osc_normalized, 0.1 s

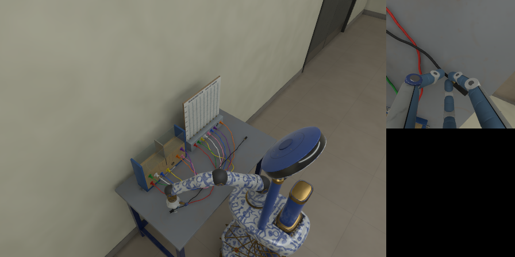R 446 396 62, -1 -5 -100, 9 99 -5, 10, tips 0 -22 147, 5 0 148, -12 2 148. Base. Camera -256 951 1768, 47 -51 -72, -76 -65 -3

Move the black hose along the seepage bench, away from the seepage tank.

[0.003, 0.022, -0.072, 0.000, 0.000, 0.000, 0.88, 0.000, 0.000, 0.000, 0.000, 0.000, 0.000, 0.000, 0.000, 0.000, 0.000, 0.000, 0.000]
